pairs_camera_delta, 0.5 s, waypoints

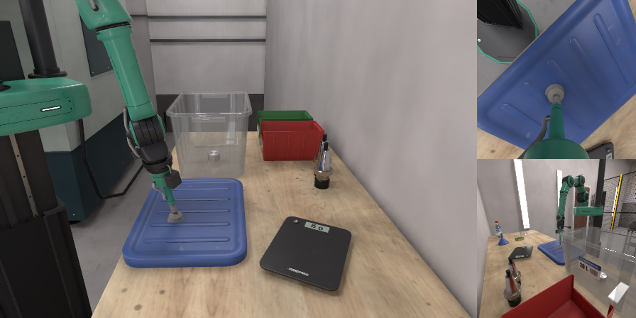R -164 163 835, 14 84 53, 58 -50 64, 0. Camera 489, 0 -92 -39

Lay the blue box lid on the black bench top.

position x=+2 y=-11 z=-4 rotation rx=-0.1 ry=+0.0 rz=+0.1 grip=+40
